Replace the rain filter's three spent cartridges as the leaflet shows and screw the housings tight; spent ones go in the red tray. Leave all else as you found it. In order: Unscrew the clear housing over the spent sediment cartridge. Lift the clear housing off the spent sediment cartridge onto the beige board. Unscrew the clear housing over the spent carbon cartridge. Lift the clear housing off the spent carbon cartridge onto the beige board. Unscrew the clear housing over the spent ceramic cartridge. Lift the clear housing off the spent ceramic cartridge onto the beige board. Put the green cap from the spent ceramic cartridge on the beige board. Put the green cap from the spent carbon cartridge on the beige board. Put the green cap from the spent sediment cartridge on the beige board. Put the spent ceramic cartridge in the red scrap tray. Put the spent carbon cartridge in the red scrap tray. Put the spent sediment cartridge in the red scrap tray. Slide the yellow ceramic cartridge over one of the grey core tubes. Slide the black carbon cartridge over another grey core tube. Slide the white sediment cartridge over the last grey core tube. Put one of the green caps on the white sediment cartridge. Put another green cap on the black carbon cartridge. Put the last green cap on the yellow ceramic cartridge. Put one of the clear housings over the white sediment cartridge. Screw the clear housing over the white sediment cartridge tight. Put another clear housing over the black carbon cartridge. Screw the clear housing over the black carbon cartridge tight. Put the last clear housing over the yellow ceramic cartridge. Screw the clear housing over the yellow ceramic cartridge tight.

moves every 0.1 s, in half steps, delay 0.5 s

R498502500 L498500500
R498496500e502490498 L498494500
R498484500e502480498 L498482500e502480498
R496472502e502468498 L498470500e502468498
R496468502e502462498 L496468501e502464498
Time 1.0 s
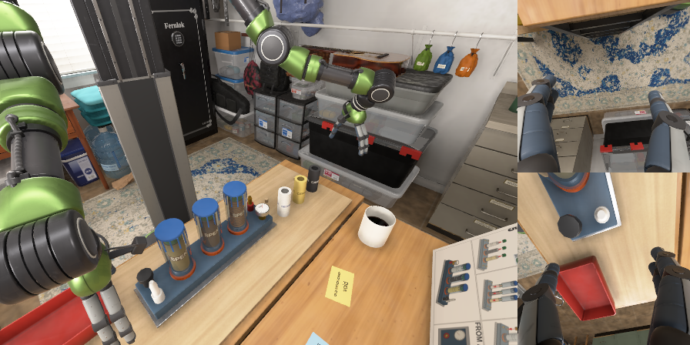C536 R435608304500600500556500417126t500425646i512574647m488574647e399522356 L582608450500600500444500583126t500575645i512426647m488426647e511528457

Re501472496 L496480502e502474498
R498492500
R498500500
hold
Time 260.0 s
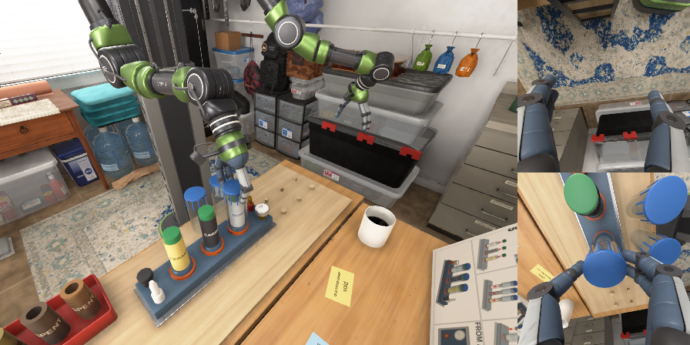C536 R485590360500600500448500585049t500467645i512533647m488533646e407536427 L596602488500600500444500583126t500575645i512426647m488426647e526523496

R496498501500622500500i500482496m500482496
R496498502500622500500t500520495
R496498501500598502500t500510498i500491499m500491499
R496498501500556502500t500501500i500499500m500499500
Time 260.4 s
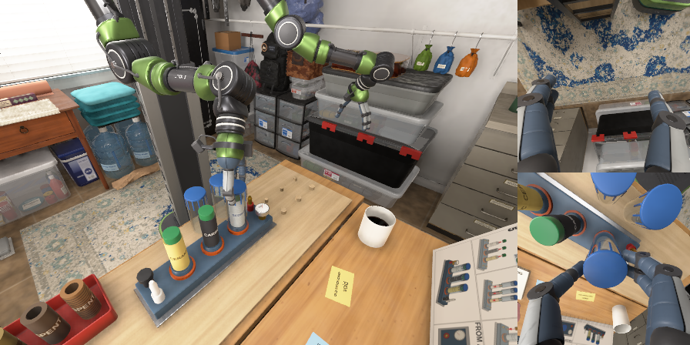C536 R485590359500600500520499598047t500469645i512533647m488533646e416532424 L596602488500600500444500583126t500575645i512426647m488426647e526523496

Rt500499500i500501500m500501500
Rt500498500i500503500m500503500
Rt500497500i500504500m500503500
Rt500495500i500504500m500504500
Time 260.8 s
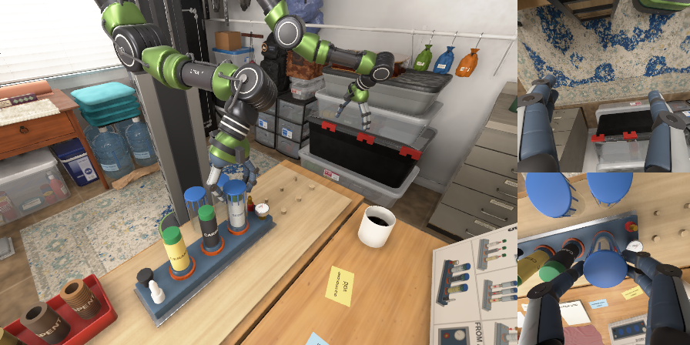C536 R485590360501600500583499556047t500468645i512533647m488533646e427522417 L596602488500600500444500583126t500575645i512426647m488426647e526523496

hold
Rm500502500
hold
R498502500500492500500
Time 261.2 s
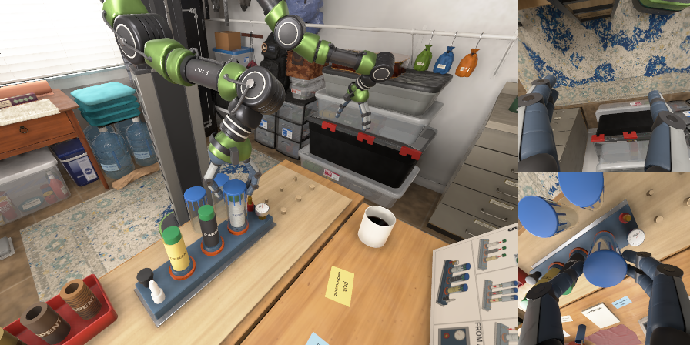C536 R485590360500600500594500534052t500466645i512535647m488535647e430518413 L596602488500600500444500583126t500575645i512426647m488426647e526523496

R498502500500458500500
R498502500500418500500
R498500500500392498500
R496500501498382498500
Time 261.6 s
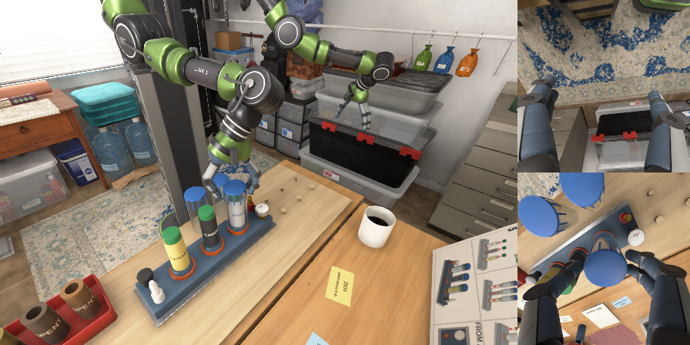C536 R485590360500600500594500534060t500461645i512538647m488538647e430518413 L596602488500600500444500583126t500575645i512426647m488426647e526523496

R496500501498380500500
R498502500498380500500
R500500500498380500500
R498502500498380498500
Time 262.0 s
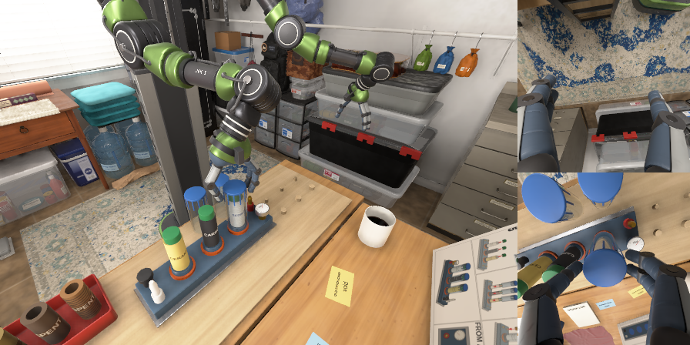C536 R485590359500600501578499562060t500461645i512538647m488538647e428521416 L596602488500600500444500583126t500575645i512426647m488426647e526523496

R498502500498380498500
R498500500498388498500t500504501i500496500m500496500
R498500498498422498500t500505501i500495500m500495500
R498502498500460498500t500505500i500495500m500495500
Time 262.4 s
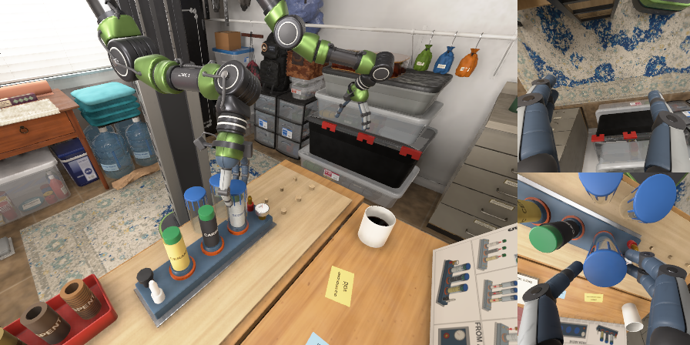C536 R485590360500600501505499600060t500461645i512538647m488538647e414532425 L596602488500600500444500583126t500575645i512426647m488426647e526523496

R496504499500484500500t500504500i500495500m500495500
R498502500500500500500t500504499i500496499m500497499
R496502501500540500500t500517495i500487497m500487497
R496502501500582500500t500528490i500477494m500478494
